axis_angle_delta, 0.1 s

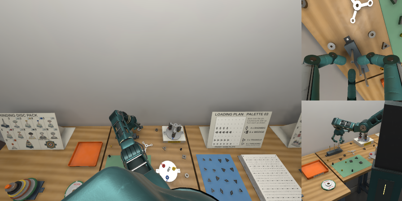R 247 478 956, 0 0 -100, -99 14 0, 28, tips 0 -22 136, 19 11 136, -20 11 136. Base. Head 50 46. Camera 82 62 1729, 45 53 -72, 76 -65 0

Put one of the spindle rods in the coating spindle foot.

position: 0.0 0.0 -1.0; gripper: 2.5; thumb: 0.0 0.2 0.0; index: -0.2 -0.1 0.0; middle: 0.2 -0.1 0.0
base: 0.0 0.0 0.0
head: -0.1 0.0
